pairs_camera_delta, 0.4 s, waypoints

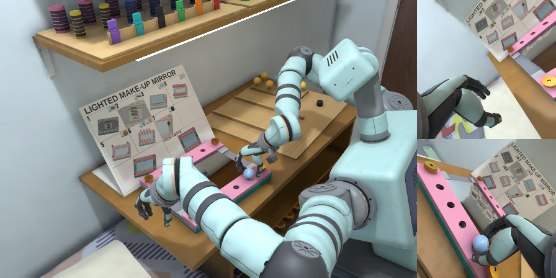R 125 98 1078, 5 83 56, -84 -26 47, 41, tips 12 13 105, 17 67 105, 3 67 105. L -121 187 839, 5 83 56, 84 27 -48, 42, tips 12 -12 104, 18 -66 105, 3 -67 105. Base. Camera 754, -5 -83 -56

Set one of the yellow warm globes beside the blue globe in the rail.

R: position x=+0 y=-4 z=-4 grip=+3 thumb thumb_x=+1 thumb_y=-2 thumb_z=+0 index index_x=+0 index_y=+1 index_z=+0 middle middle_x=+0 middle_y=+1 middle_z=+0 | L: position x=+0 y=+0 z=+0 grip=-1 thumb thumb_x=+0 thumb_y=-1 thumb_z=+0 index index_x=+0 index_y=+0 index_z=+0 middle middle_x=+0 middle_y=+0 middle_z=+0 | base forward=+0 left=+0 turn_left=+0.0
